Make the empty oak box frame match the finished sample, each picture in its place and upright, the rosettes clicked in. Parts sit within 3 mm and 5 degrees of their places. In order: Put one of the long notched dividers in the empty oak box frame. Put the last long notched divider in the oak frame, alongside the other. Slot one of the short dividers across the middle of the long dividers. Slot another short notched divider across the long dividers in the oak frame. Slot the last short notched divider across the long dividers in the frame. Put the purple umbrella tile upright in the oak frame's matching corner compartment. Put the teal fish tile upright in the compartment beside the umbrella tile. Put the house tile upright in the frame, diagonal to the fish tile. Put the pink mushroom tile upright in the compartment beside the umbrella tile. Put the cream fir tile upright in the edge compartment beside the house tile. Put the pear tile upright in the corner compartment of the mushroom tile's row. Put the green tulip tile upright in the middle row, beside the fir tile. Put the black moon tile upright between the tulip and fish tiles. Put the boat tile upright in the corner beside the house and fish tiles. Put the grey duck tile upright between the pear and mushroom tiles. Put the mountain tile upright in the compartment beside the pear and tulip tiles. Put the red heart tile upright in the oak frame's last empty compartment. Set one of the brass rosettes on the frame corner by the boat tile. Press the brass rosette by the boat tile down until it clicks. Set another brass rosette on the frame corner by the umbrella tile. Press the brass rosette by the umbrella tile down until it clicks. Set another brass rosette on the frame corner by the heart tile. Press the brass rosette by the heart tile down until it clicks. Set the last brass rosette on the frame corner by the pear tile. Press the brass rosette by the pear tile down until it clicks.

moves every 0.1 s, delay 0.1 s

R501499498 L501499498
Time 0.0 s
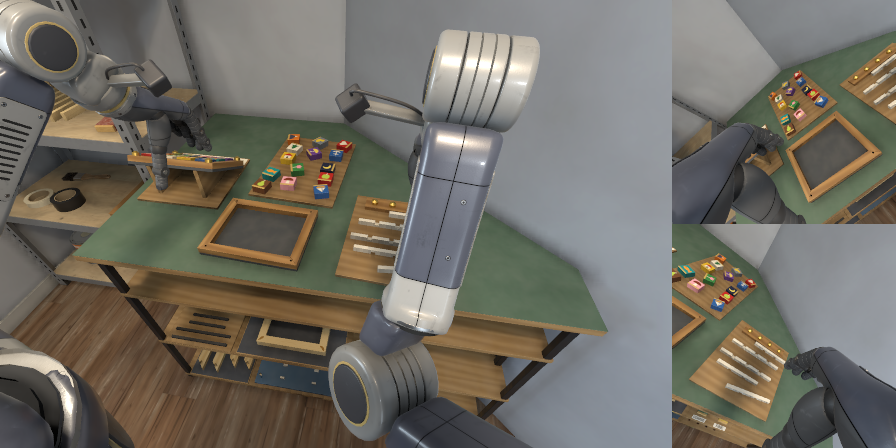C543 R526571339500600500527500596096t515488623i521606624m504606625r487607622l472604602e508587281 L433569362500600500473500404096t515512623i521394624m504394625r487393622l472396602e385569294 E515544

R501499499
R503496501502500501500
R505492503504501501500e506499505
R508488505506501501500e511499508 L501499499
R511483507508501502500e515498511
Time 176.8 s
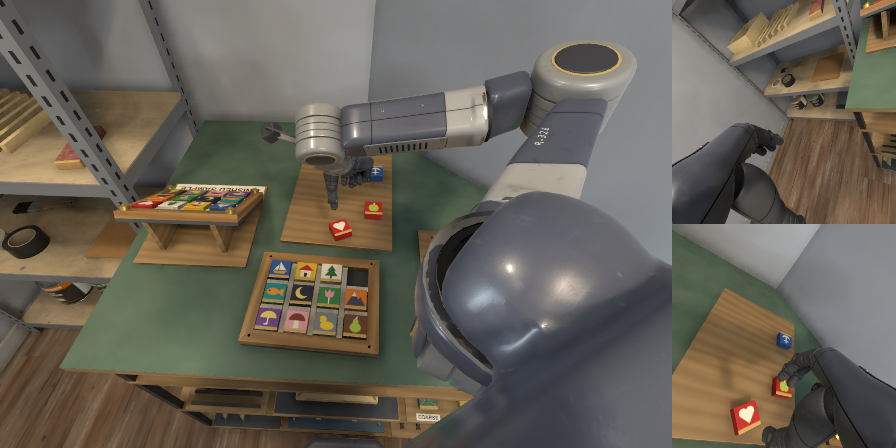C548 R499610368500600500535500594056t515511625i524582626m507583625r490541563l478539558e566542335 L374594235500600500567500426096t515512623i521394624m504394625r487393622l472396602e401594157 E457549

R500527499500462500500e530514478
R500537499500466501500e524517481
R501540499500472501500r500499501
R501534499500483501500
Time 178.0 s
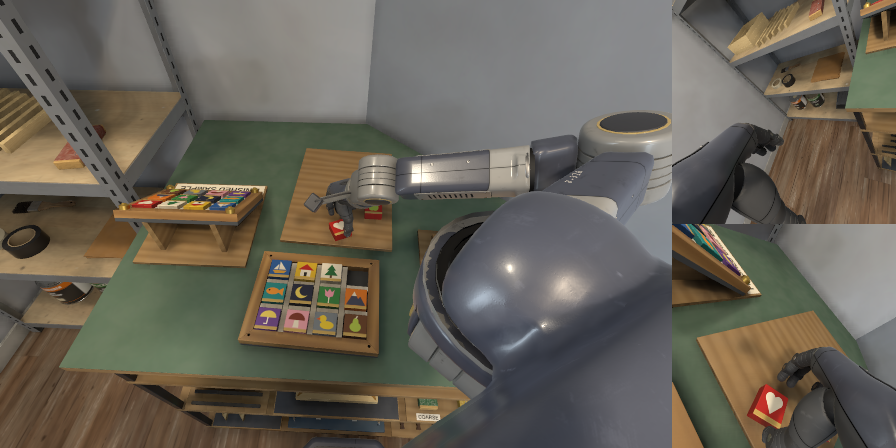C548 R498633368500600500464500593055t515512625i524581626m507582625r490540566l479539559e581556324 L374593235500600500567500426096t515512623i521394624m504394625r487393622l472396602e400594158 E457549

R501507499t500504500i500494500m500495500
R501503499t500504500i500494500m500495500
Rt500504500i500494500m500495500
Rt500504500i500493500m500495500
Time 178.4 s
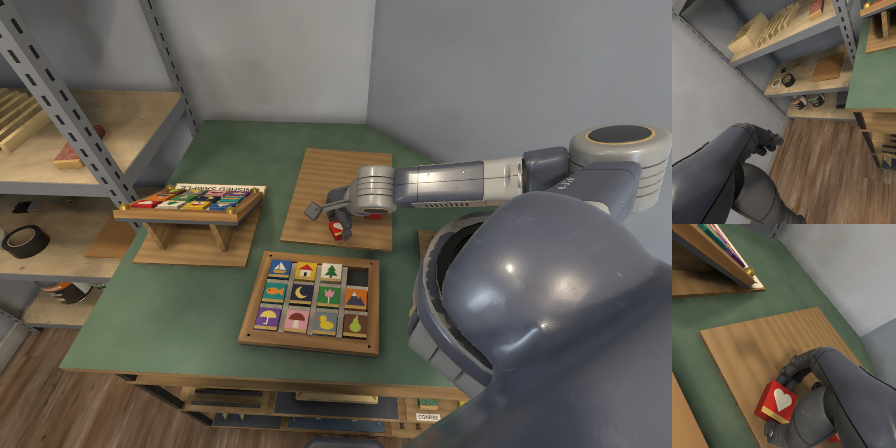C548 R498637368500600500464500593042t515518625i524574626m507575625r490540566l479539559e581560324 L374593235500600500567500426096t515512623i521394624m504394625r487393622l472396602e400594157 E457549

Rt500499500i499499500m500495500
Rt501504499i499497499m500499499
Rt501510499i499496499m500498499r500500498l500500498
Rt501515497i500494498m499497498r500500497
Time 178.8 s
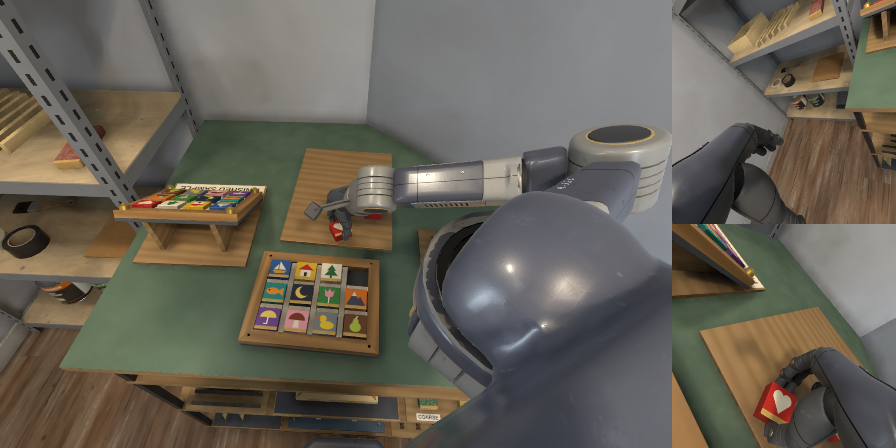C548 R498637368500600500464500593040t515516625i524571626m507571626r490540566l479539559e581560324 L374593235500600500567500426096t515512623i521394624m504394625r487393622l472396602e400594158 E457549

Rm499495499l501500497
Rt501513498i499492499m500494499r500500497
R500498499i499492499r500500497l501501498
R500489499m500494498l500500498e499488502
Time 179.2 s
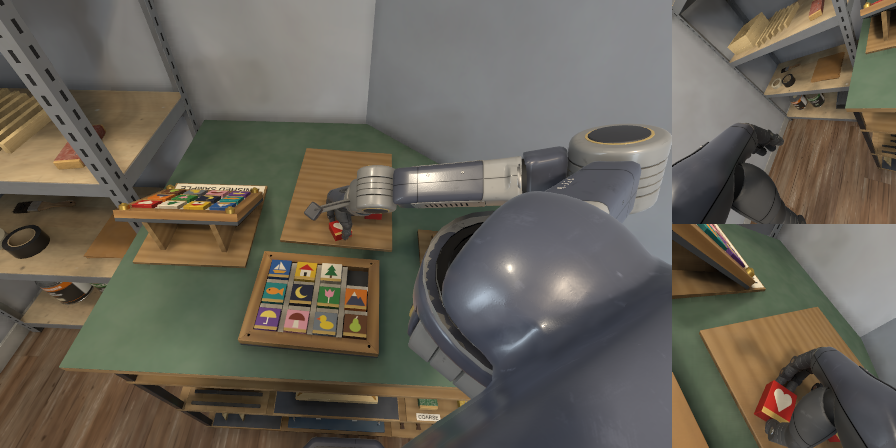C548 R498637368500600500464500593037t515519624i524572625m506572625r490540563l479539556e581560324 L374593235500600500567500426096t515512623i521394624m504394625r487393622l472396602e400594158 E457549

R501479497500501500500r500500497l500500498
R504469487500508500500
R508466473500517500500r500501497l500501498
R512478456500524500500e499497500
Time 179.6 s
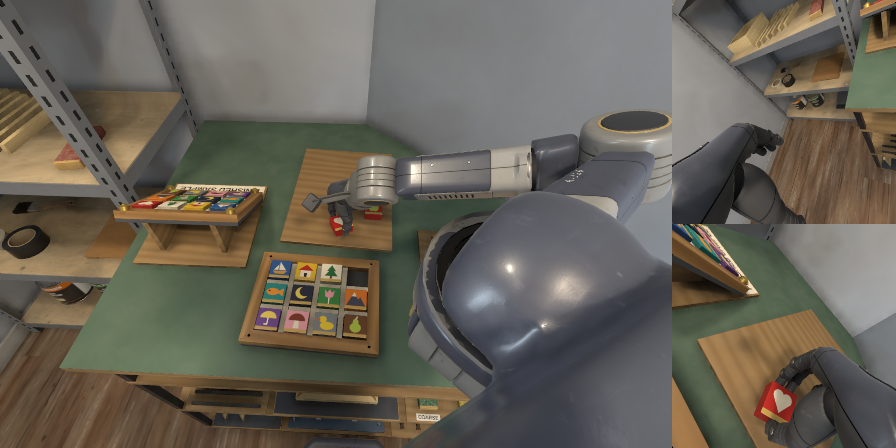C548 R499629366500600500469500595037t515519624i524571626m506571625r490540559l479540554e581554323 L374594235500600500567500426096t515512623i521394624m504394625r487393622l472396602e401594157 E457549

R515493444500528500500e495509507
R516502443500522500500r500501499l500501498e493516509
R514507450500514499500e493517507 Le500501500
R509513468499507499500e494516507
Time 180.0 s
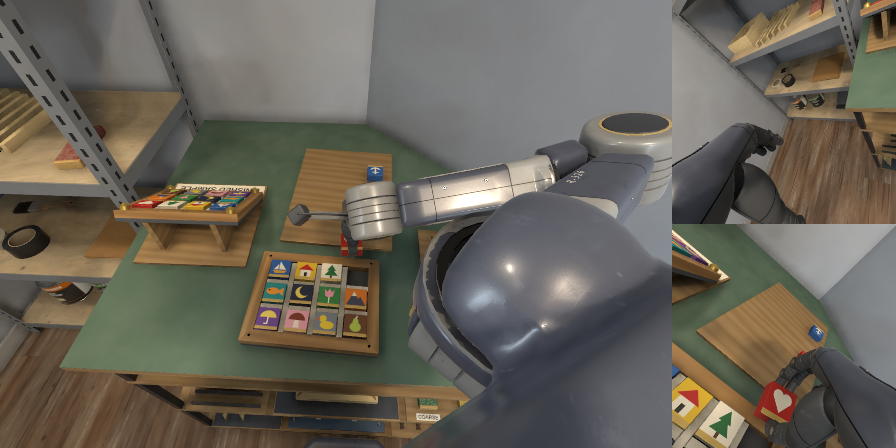C548 R504623344499600501504499600037t515519624i524571626m506571625r490541557l478541552e581556325 L374594235500600500567500426096t515512623i521394624m504394625r487393622l472396602e400594158 E457549

R504517486r500501499e495514504
R501512495e497508503
R501504499500500500500
R501501499
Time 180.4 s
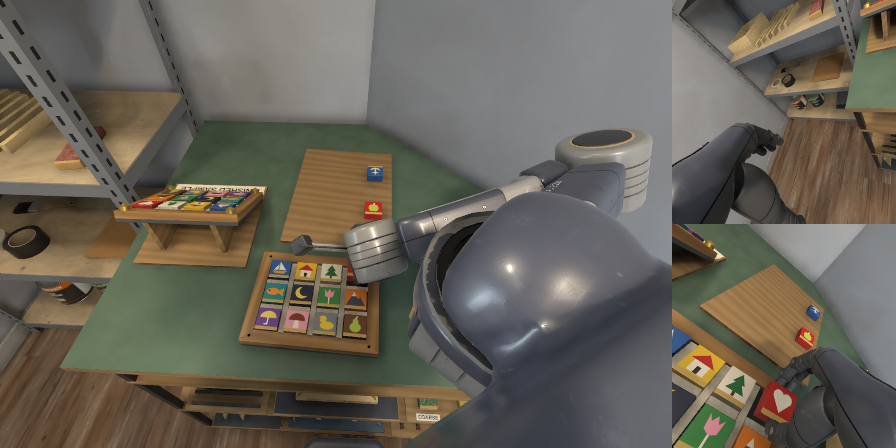C548 R507629336500600500510500600037t515519624i524571626m506571625r490542556l478541551e579562326 L374594235500600500567500426096t515512623i521394624m504394625r487393622l472396602e400594158 E457549

hold
hold
R501503500500501502500
R501506500499503504500
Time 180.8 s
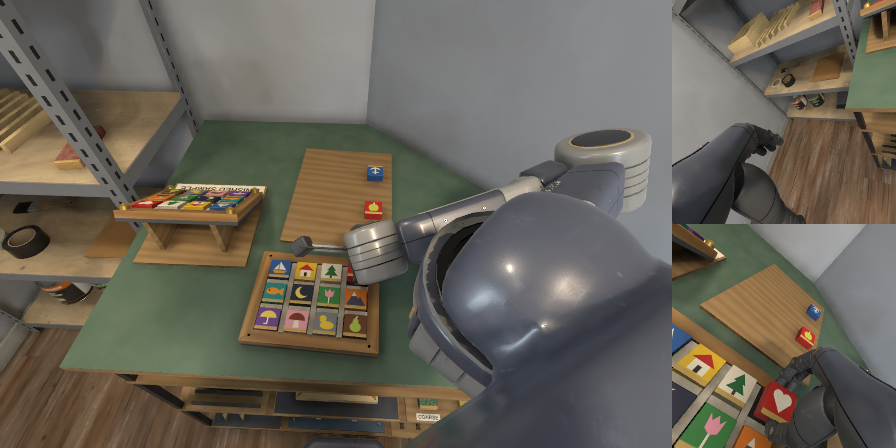C548 R507629336500600500510500600037t515519624i524571626m506571625r490542556l478541551e579562326 L374594235500600500567500426096t515512623i521394624m504394625r487393622l472396602e400594158 E457549

R501507500
R501507500
R501506499
R500505499
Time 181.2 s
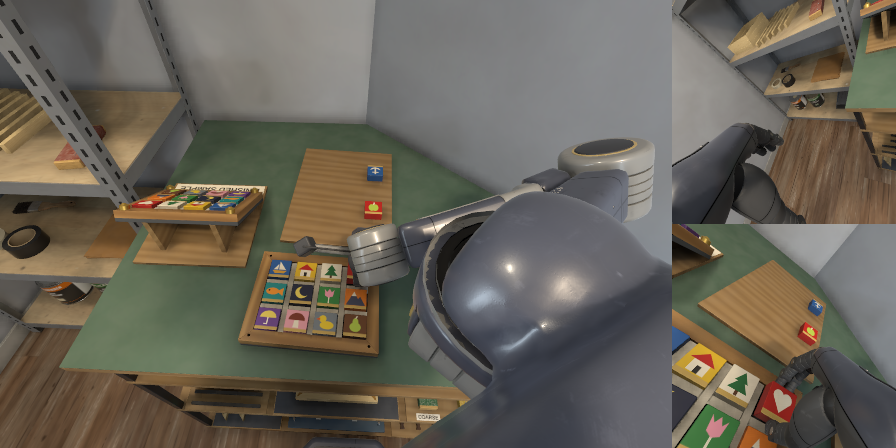C548 R507632336497600499512501599037t515519624i524571626m506571625r490542556l478541551e580564324 L374594235500600500567500426096t515512623i521394624m504394625r487393622l472396602e400594158 E457549

hold
hold
hold
Rt500507499i500496499m500497499
R501498500t499500500i500499500m500499500
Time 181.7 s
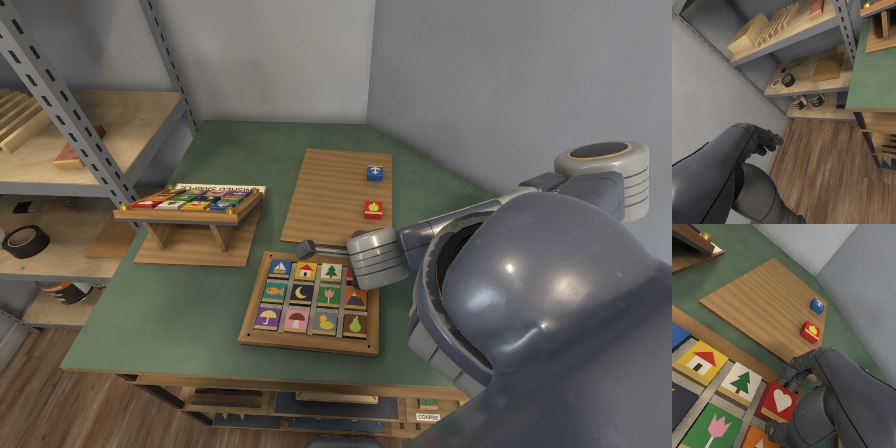C548 R507634336497600499512501599037t515519624i524571626m506571625r490542556l478541551e580565324 L374594235500600500567500426096t515512623i521394624m504394625r487393622l472396602e400594158 E457549

Rt500498500i500502500m500502500
R501498499t500498500i500503500m500503500
R501497499t501497500i500504500m500504500
R501494499t501493500i500510500m500508500r500499502l500499501
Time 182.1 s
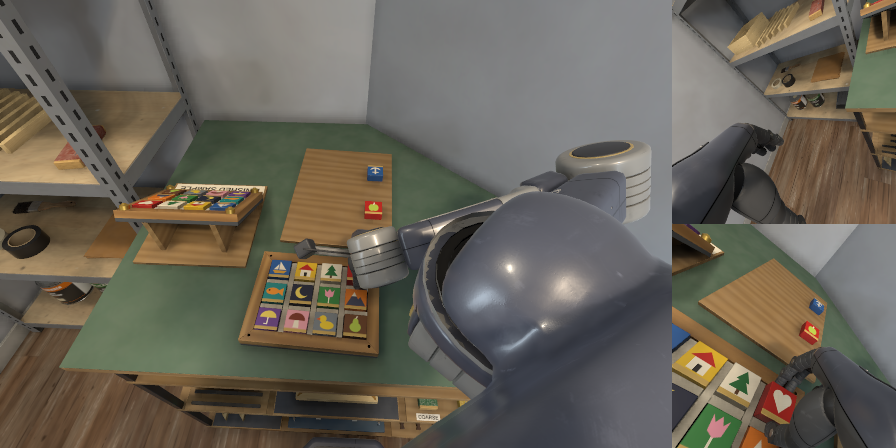C548 R507633336497600499512501599042t514516625i524573626m507573625r490542556l478541551e580565324 L374594235500600500567500426096t515512623i521394624m504394625r487393622l472396602e400594158 E457549

R500488499t501492500i500512500m500511500r500497503l501497503
R500481501t500494500r500499506l501498505e500487501
R497471507501497500500r500499504e501479500
R493463515501494499500r500500503e503472498 Le500499500
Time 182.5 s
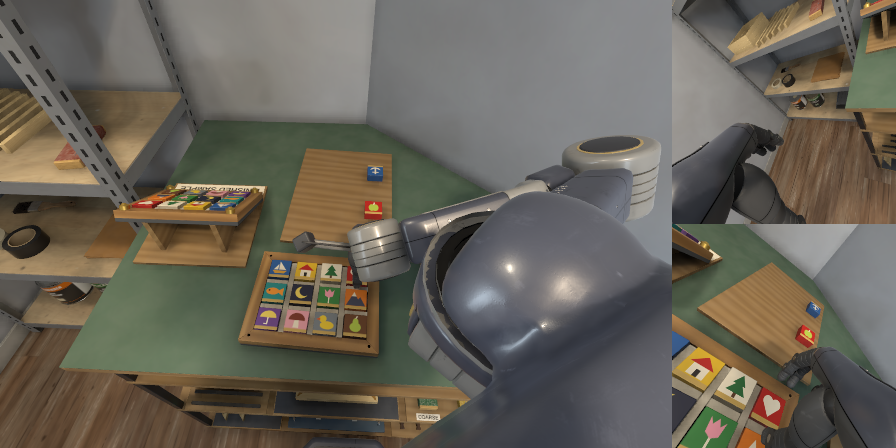C548 R507628336496600499513501599060t515509625i524585626m507584625r490540560l479539554e581562324 L374594235500600500567500426096t515512623i521394624m504394625r487393622l472396602e400594158 E457549

R489459524500492499500r500500502l500501503e501470498
R486459531500492499500r500500502l500500504e498474500
R485462532500493499500r500500502l500500502e495477503
R487467528500495499500r500500502l500500501
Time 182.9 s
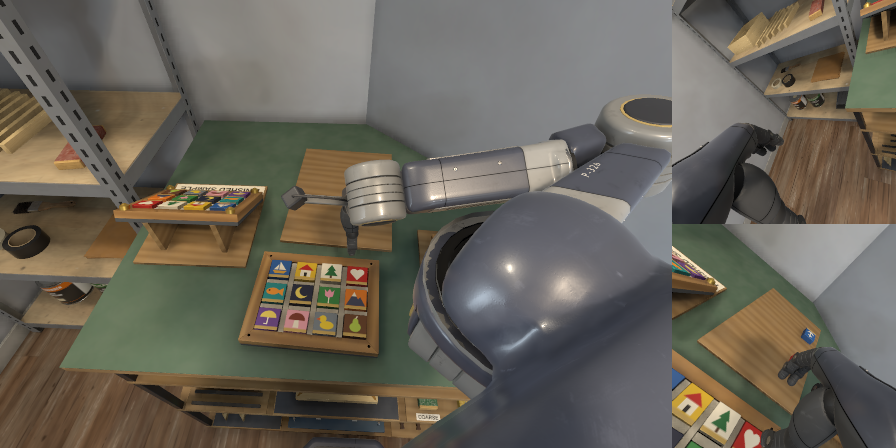C548 R502611346498600500502500600063t515508625i524586626m507585625r490540563l479540558e581550324 L374594235500600500567500426096t515512623i521394624m504394625r487393622l472396602e400594158 E457549

R491475520501497499500r500500502l500500501
R495484513
R498492506
R500497501500500500500
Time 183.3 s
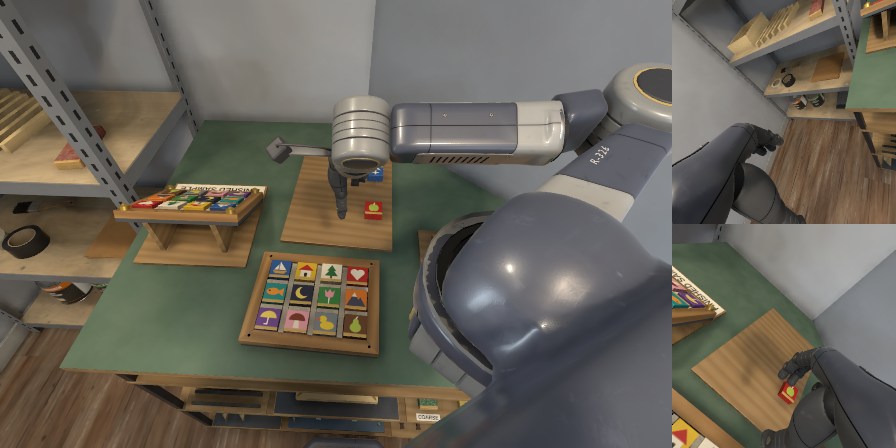C548 R498600356500600500496500600063t515508625i524586626m507585625r490540566l478539560e578544326 L374594235500600500567500426096t515512623i521394624m504394625r487393622l472396602e401594158 E457549

hold
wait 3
Ri499501500m500499500
Rt500496500i497506500m499489498
Rt500488500i494513500m498467479
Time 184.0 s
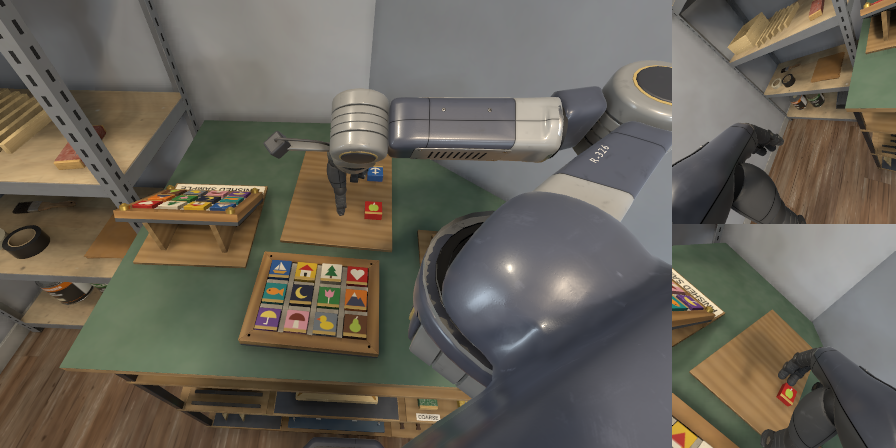C548 R497599356500600500496500600063t515508625i524586626m507585625r490540566l478539560e577544326 L374594235500600500567500426096t515512623i521394624m504394625r487393622l472396602e400594158 E457549

Rt500483499i494514499m499462461
Rt500484498i494513497m501474456
Rm501490471
Ri498504499
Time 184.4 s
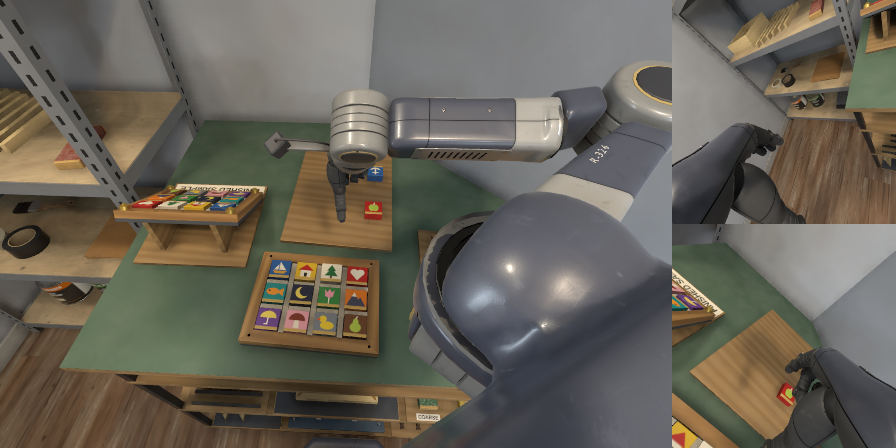C548 R497599356500600500496500600069t515490623i516603624m506545582r490540566l478539560e577544326 L374594235500600500567500426096t515512623i521394624m504394625r487393622l472396602e400594158 E457549

Rm500499496
hold
hold
B501502495
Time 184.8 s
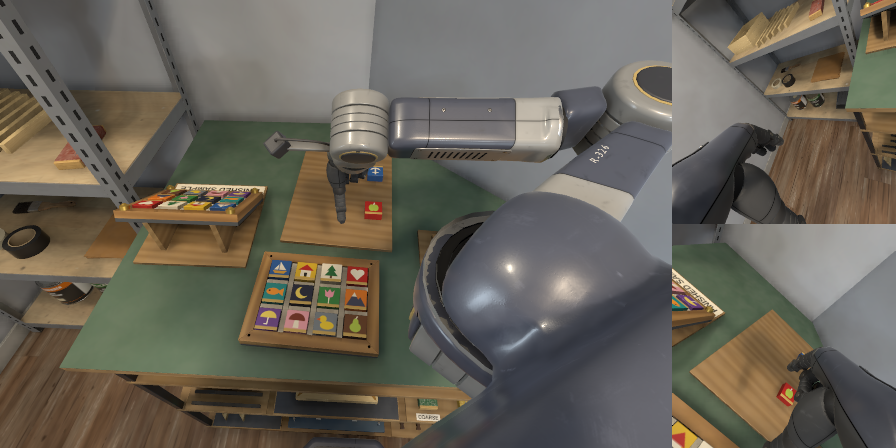C548 R497599356500600500496500600072t515488623i515606624m506543575r490540566l478539560e577544326 L374594235500600500567500426096t515512623i521394624m504394625r487393622l472396602e400594158 E457549

B502506482
B503512465
B505516451
B507519443
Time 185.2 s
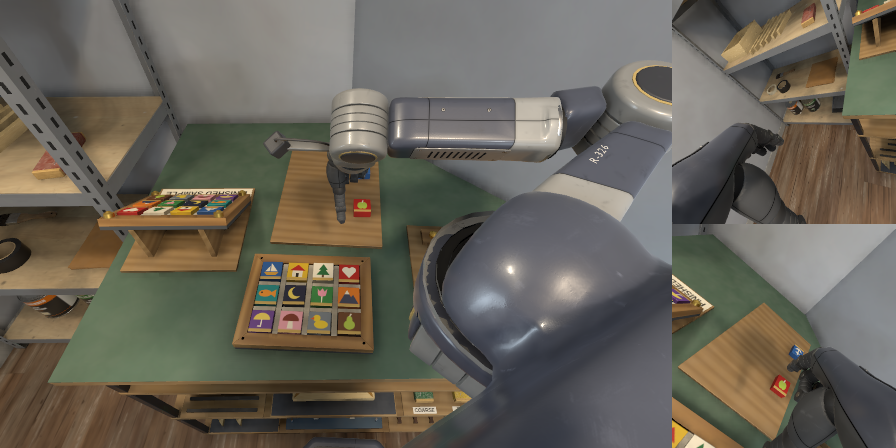C548 R497600356500600500496500600072t515487623i515605624m506543575r490540566l478539560e576544328 L374594235500600500567500426096t515512623i521394624m504394625r487393622l472396602e402594156 E457549

B507519442
B505517448
B504513462
B502507480
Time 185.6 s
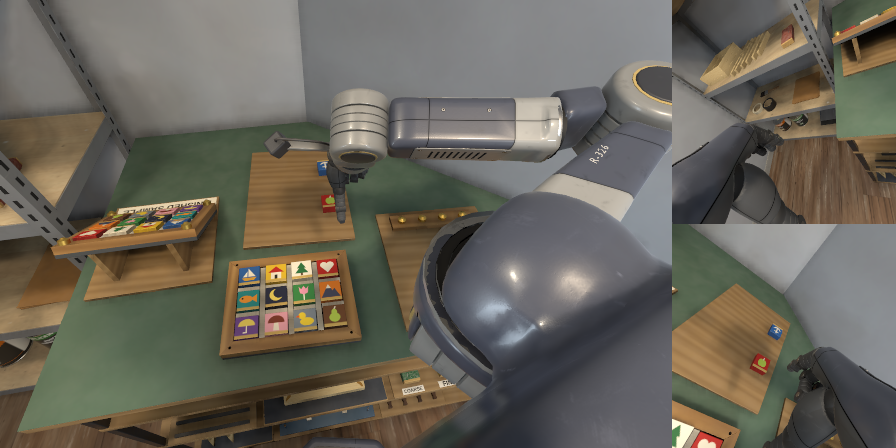C548 R497599356500600500496500600072t515487623i515605624m506543575r490540566l478539560e577544328 L374594235501600500567500426096t515512623i521394624m504394625r487393622l472396602e403594157 E457549

hold
hold
hold
hold
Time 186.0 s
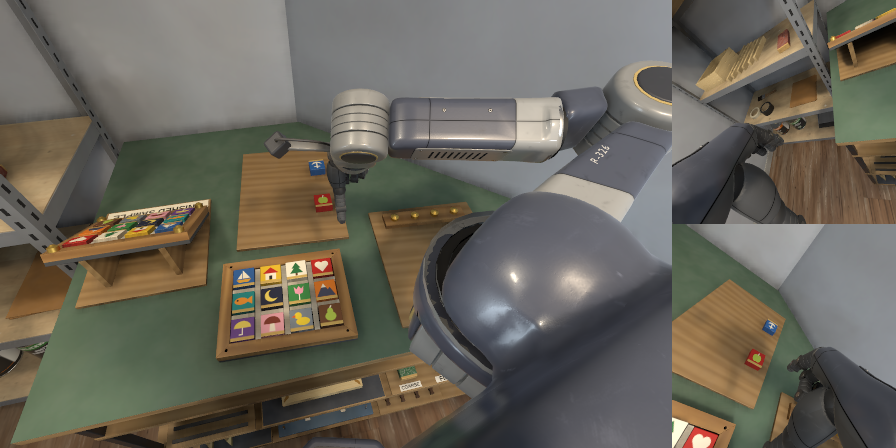C548 R497599356500600500496500600072t515487623i515605624m506543575r490540566l478539560e577544326 L374594235500600500567500426096t515512623i521394624m504394625r487393622l472396602e400594157 E457549

hold
hold
hold
hold
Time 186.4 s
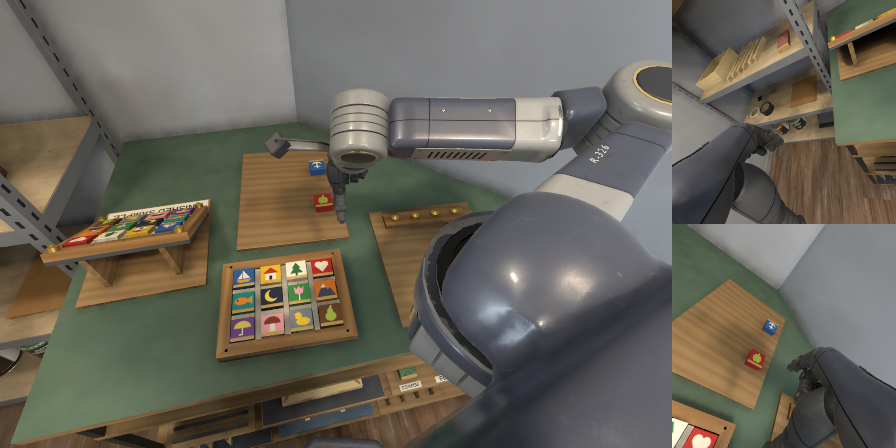C548 R497599356500600500496500600072t515487623i515605624m506543575r490540566l478539560e578544326 L374594235500600500567500426096t515512623i521394624m504394625r487393622l472396602e401594158 E457549

R505492507500495500500t501510502i500495502
R510484516500488500500t501516501i500489502
R518475527501480500500t500515498i500489501
R525468536501474501500t500511494i500488497
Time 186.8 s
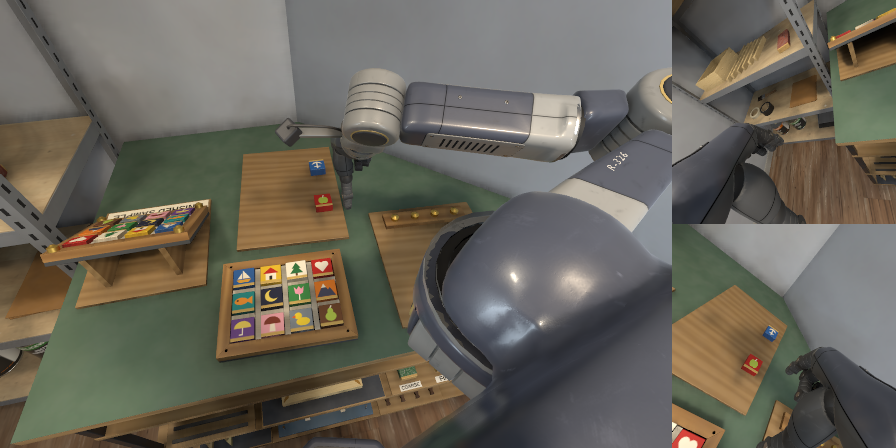C548 R500595361501600500484501599056t516500624i515597626m506543575r490540566l478539560e581544322 L374594235500600500567500426096t515512623i521394624m504394625r487393622l472396602e401594158 E457549

R529469538501470501500t500511487i500490491
R530475536502469501500t501511485i501487482
R532483533503468501500t501512488i501489485e505535496
R536493528502467501500t501512494i501490491e495550507
